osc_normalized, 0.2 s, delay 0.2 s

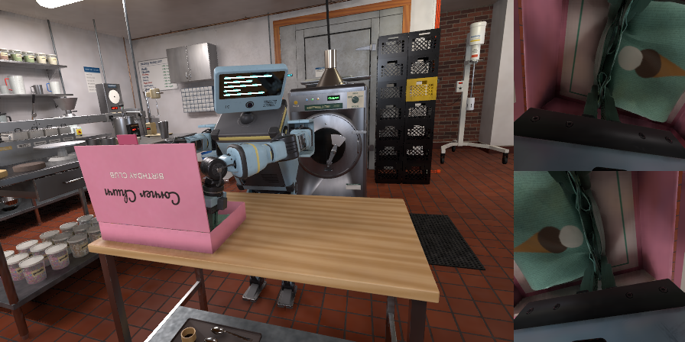R 703 -56 31, 11 10 -99, 99 1 11, 8. L 702 64 32, 11 -10 -99, -99 -1 -11, 7. Base. Camera 1466 533 436, -91 -35 -24, -34 94 -7

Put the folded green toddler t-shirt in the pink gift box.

[-0.014, 0.001, 0.008, 0.003, 0.016, -0.002, 0.88, -0.006, -0.002, 0.004, 0.003, 0.008, 0.000, 0.89, 0.000, 0.000, 0.000]
